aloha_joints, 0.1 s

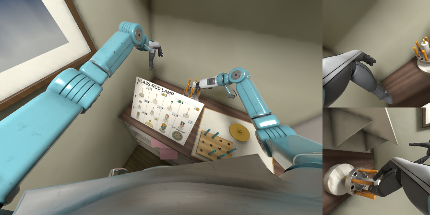R joints 26 35 -9 86 67 -66 -90, 552 -324 219, 56 -12 -82, 18 98 -1, 9, tips 15 30 124, 15 64 125, 7 45 71. L joints 76 -7 -48 40 47 -57 0, 656 -57 355, 10 -11 -99, -80 58 -15, 96, tips 15 12 123, 21 -106 124, 4 -106 125. Torso joints 455. Base. Camera 100 -10 701, 57 -8 -82, -14 -99 0
[1.327, -0.128, -0.830, 0.692, 0.814, -0.995, -0.008, 1.00, 0.015, 0.012, 0.123, 0.021, -0.106, 0.124, 0.004, -0.106, 0.125, 0.452, 0.615, -0.152, 1.493, 1.166, -1.150, -1.563, 0.10, 0.015, 0.030, 0.124, 0.015, 0.064, 0.125, 0.007, 0.045, 0.071, 0.455, 0.000, 0.000, 0.000]

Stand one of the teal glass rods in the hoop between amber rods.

[1.327, -0.128, -0.831, 0.694, 0.813, -0.996, -0.006, 1.00, 0.015, 0.012, 0.123, 0.021, -0.106, 0.124, 0.004, -0.106, 0.125, 0.425, 0.649, -0.131, 1.554, 1.170, -1.190, -1.484, 0.10, 0.015, 0.031, 0.125, 0.015, 0.065, 0.125, 0.007, 0.044, 0.075, 0.455, 0.000, 0.000, 0.000]
